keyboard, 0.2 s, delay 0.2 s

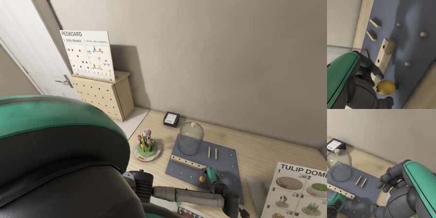R 400 237 117, -40 91 12, 30 1 96, 30, tips 15 24 125, 21 69 126, 4 70 125, -12 70 122, -28 72 109. L 217 672 231, -43 86 27, -53 0 -85, 22, tips 15 -21 125, 15 -73 125, 7 -43 74, -10 -40 66, -21 -39 59. Base. Head 42 38. Camera 716, 0 62 79, 100 0 0

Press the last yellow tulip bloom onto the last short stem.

R> x1 L> x10 thumb 0 -2 0 index 0 2 0
